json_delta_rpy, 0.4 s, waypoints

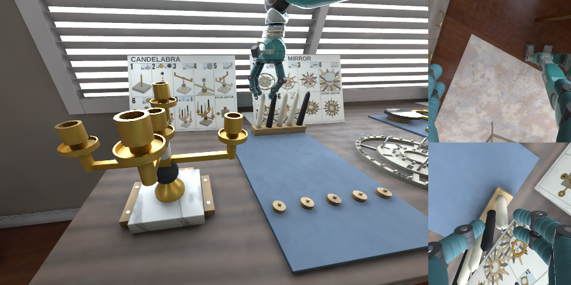R 533 -486 161, 0 1 -100, 99 15 0, 33, tips 0 -26 145, 12 24 146, -12 24 147. L 221 468 396, 0 0 -100, 0 -100 0, 126, tips 0 75 145, 12 -74 147, -12 -74 147. Base. Head -34 30. Camera 182 -50 278, 72 -48 -50, -56 -83 0

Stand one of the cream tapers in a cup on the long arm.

{"right": {"position": {"x": 0.0, "y": -1.2, "z": -43.1}, "rotation": {"roll": -0.6, "pitch": -0.1, "yaw": 0.4}, "grip": 0.19, "thumb": {"thumb_x": 0.0, "thumb_y": 6.4, "thumb_z": -0.8}, "index": {"index_x": 0.0, "index_y": -5.0, "index_z": -0.7}, "middle": {"middle_x": 0.0, "middle_y": -4.9, "middle_z": -0.7}}, "left": {"position": {"x": 0.0, "y": 0.0, "z": 0.1}}, "base": {"forward": 0.0, "left": 0.1, "turn_left": 0.0}}
